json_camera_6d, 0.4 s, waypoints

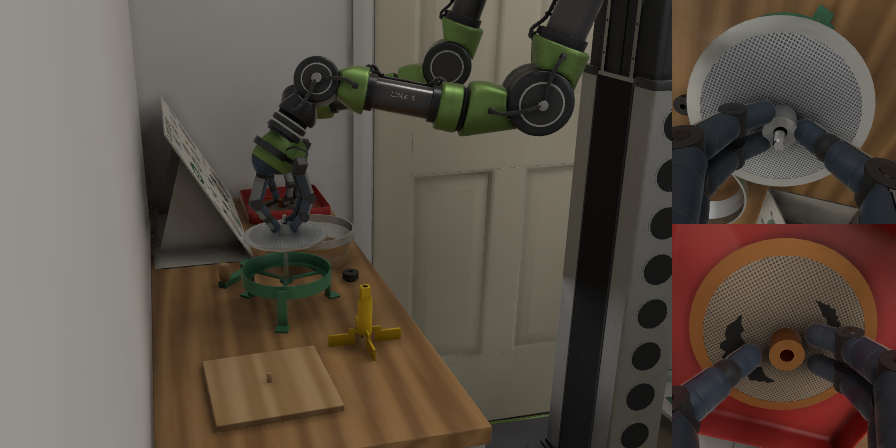R -128 -65 1786, 3 95 30, 67 20 -72, 30, tips 0 -24 145, 12 23 146, -12 23 147. L -87 -4 1236, 3 93 36, -91 17 -37, 13, tips 0 15 145, 12 -14 146, -12 -15 146. Base. Camera 569, -1 -94 -34
{"right": {"position": [-0.128, -0.065, 1.786], "rotation": [0.744, -0.223, 0.630, 0.667, 0.199, -0.718], "gripper": 0.030, "thumb": [0.000, -0.024, 0.145], "index": [0.012, 0.023, 0.146], "middle": [-0.012, 0.023, 0.147]}, "left": {"position": [-0.087, -0.004, 1.236], "rotation": [0.409, 0.316, -0.856, -0.912, 0.174, -0.371], "gripper": 0.013, "thumb": [0.000, 0.015, 0.145], "index": [0.012, -0.014, 0.146], "middle": [-0.012, -0.015, 0.146]}, "base": [0.000, 0.000, 0.000]}

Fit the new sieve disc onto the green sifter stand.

{"right": {"position": [-0.128, -0.065, 1.786], "rotation": [0.744, -0.223, 0.630, 0.667, 0.199, -0.718], "gripper": 0.030, "thumb": [0.000, -0.024, 0.145], "index": [0.012, 0.023, 0.146], "middle": [-0.012, 0.023, 0.147]}, "left": {"position": [-0.086, 0.057, 1.259], "rotation": [0.409, 0.317, -0.856, -0.912, 0.172, -0.372], "gripper": 0.000, "thumb": [0.000, 0.006, 0.142], "index": [0.012, -0.007, 0.143], "middle": [-0.012, -0.006, 0.143]}, "base": [0.000, 0.000, 0.000]}
